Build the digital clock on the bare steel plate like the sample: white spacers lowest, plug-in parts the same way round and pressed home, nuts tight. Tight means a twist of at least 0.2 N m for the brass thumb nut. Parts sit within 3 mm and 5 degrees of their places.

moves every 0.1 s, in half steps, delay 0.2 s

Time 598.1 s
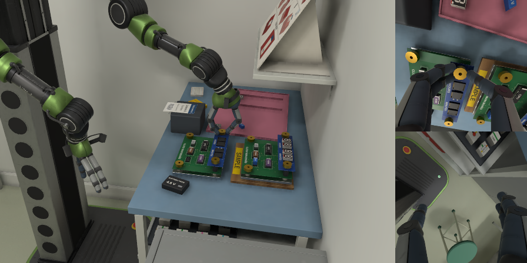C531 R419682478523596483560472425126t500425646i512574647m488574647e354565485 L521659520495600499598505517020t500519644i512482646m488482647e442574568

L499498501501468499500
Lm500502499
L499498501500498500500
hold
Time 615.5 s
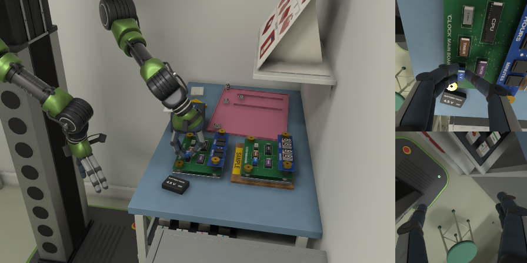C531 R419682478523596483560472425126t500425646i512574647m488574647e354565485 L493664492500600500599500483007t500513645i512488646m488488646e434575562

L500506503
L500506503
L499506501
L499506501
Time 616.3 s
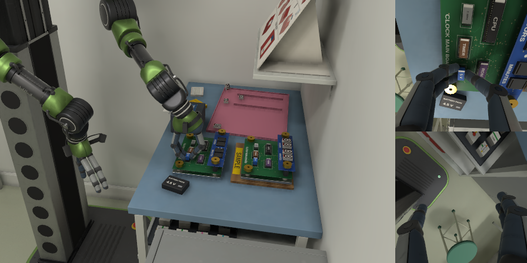C531 R419682478523596483560472425126t500425646i512574647m488574647e354565485 L493666492500600499598499482007t500513645i512488646m488488646e434575562

hold
L499500501501500501500t500494497i500505498m500505498
Lt500498499i500502499m500502499
L501498501t500501500i500499500m500499500
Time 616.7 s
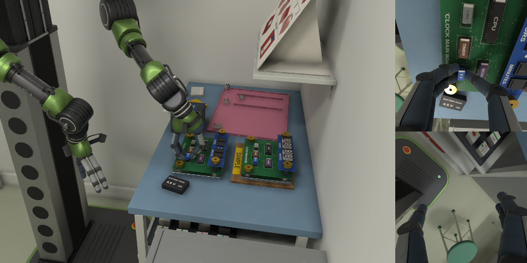C531 R419682478523596483560472425126t500425646i512574647m488574647e354565485 L493666492500600500598500482008t500513645i512488646m488489646e434575562

L501496501t500502500i500498500m500498500
L501492501t500503500i500496500m500497500
L499488501t500504500i500496500m500496500
L499482501t500503500m500496500
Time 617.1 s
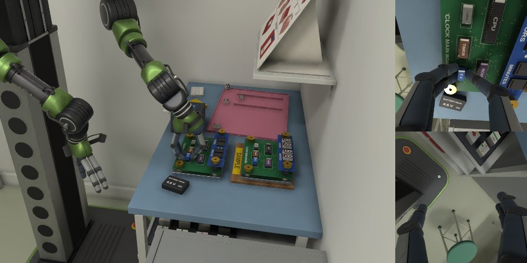C531 R419682478523596483560472425126t500425646i512574647m488574647e354565485 L493666492500600500598500482012t500516645i512486646m488486646e434575562

L499478501i500498500
L496476501t500501500i500498500m500498500
L492478503
L484486504
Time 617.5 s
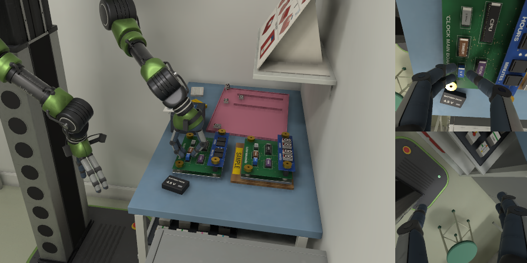C531 R419682478523596483560472425126t500425646i512574647m488574647e354565485 L493663492500600500598500482018t500518645i512483646m488483646e433575563

L479494504
L479498504
L480502503
L487504504
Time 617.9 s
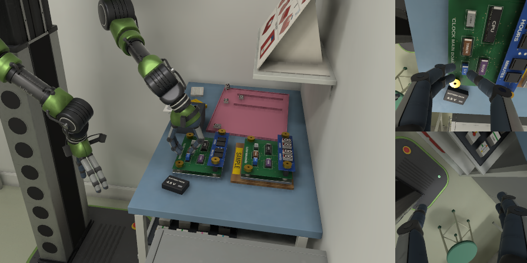C531 R419682478523596483560472425126t500425646i512574647m488574647e354565485 L490661492500600500598500482020t500519645i512482646m488482647e431576565

L492506503
hold
hold
L500500500
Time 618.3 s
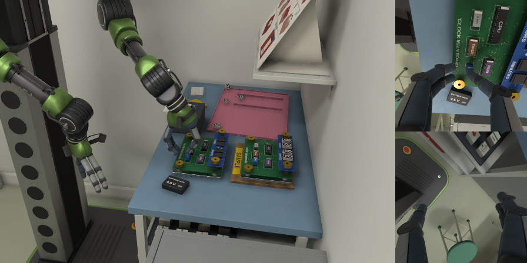C531 R419682478523596483560472425126t500425646i512574647m488574647e354565485 L488662493500600500598500482020t500519645i512482646m488482647e431576566

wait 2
L499502501
L499508501
L499510501
L499514501
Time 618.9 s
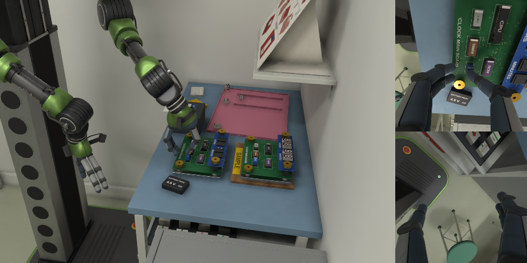C531 R419682478523596483560472425126t500425646i512574647m488574647e354565485 L489663492500600500598500482019t500518645i512482646m488482647e431576565

L497516503
L497520503t500502501
L496524504t500503502
L496526504
